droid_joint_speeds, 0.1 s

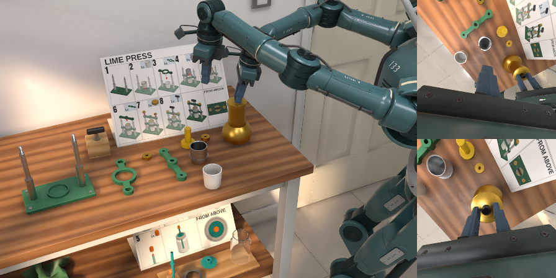R joints 102 10 -102 70 -85 74 -142, 577 -2 164, 24 8 -97, 37 -93 1, 26. L joints 109 9 -94 34 -82 100 -157, 631 152 296, 9 0 -100, -3 -100 -1, 0. Torso joints 401. Base. Camera 155 1408 993, 29 -78 -56, -94 -34 -1

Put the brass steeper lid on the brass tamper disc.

[0.06, 0.02, 0.00, 0.08, -0.04, 0.00, 0.06, 0.40, 0.00, 0.00, 0.00, -0.01, 0.00, 0.00, -0.01, 1.00, 0.001, 0.000, 0.000, 0.00]
